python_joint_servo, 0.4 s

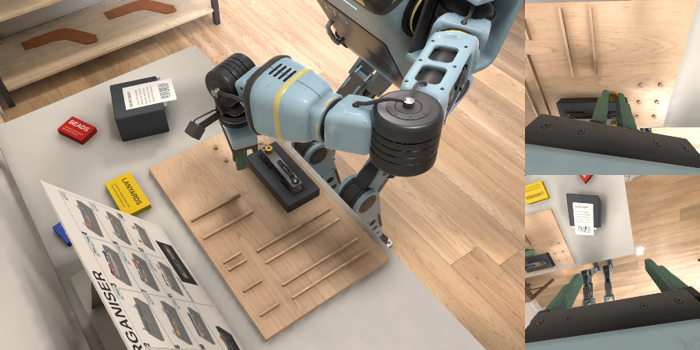R joints 160 49 -94 103 121 -107 59, 438 -249 341, 0 0 -100, 0 -100 0, 110. L joints 129 34 -100 107 94 -82 59, 489 130 78, 1 0 -100, -24 -97 0, 15. Torso joints 341. Base. Camera 800 732 860, -33 -54 -78, -84 55 -3
right.servo_j([2.798, 0.850, -1.649, 1.806, 2.116, -1.874, 1.023])
right.gripper.move(0.110)
left.servo_j([2.253, 0.588, -1.753, 1.867, 1.636, -1.432, 1.022])
left.gripper.move(0.015)
torso.move(0.341)
base.move(0.000, 0.000, 0.000)

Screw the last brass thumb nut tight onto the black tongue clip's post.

right.servo_j([2.800, 0.849, -1.648, 1.804, 2.118, -1.877, 1.023])
left.servo_j([2.302, 0.746, -1.769, 2.039, 1.648, -1.445, 1.899])
left.gripper.move(0.000)
torso.move(0.338)
